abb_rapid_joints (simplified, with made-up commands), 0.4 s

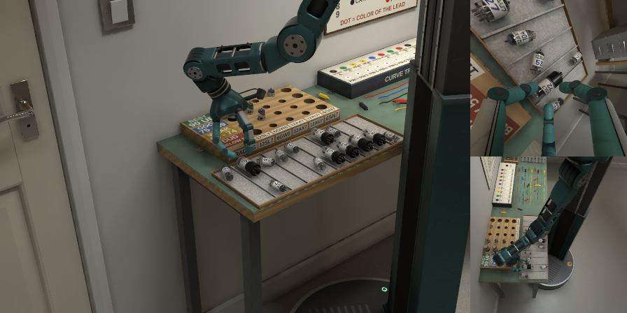R joints 22 20 60 -17 -107 -96, 356 -82 56, -26 53 -81, 51 79 35, 41, tips 0 -29 152, 25 15 152, -25 14 152. Torso joints 824. Base. Camera 450 1356 859, -4 -87 -49, -100 8 -4
MoveAbsJ [21.8,19.7,60.1,-17.4,-106.9,-95.7], v10, fine, tool0;
g_MoveTo 41.2;
Set_thumb [0.0,-29.0,151.9];
Set_index [25.2,14.5,151.6];
Set_middle [-24.7,14.3,151.9];
Set_torso [823.6];
Set_base [0.0,0.0,0.0];

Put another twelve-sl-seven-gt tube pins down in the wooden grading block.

MoveAbsJ [20.6,19.7,55.0,-16.5,-102.2,-92.9], v80, fine, tool0;
g_MoveTo 38.0;
Set_thumb [0.0,-27.9,152.4];
Set_index [24.2,14.4,152.1];
Set_middle [-24.2,13.7,152.3];
